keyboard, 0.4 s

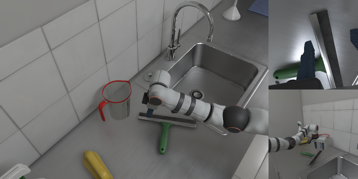R 32 772 535, -18 98 4, 21 0 98, 62. Camera 833, -3 75 66, 100 4 0

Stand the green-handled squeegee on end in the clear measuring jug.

> f6 q1
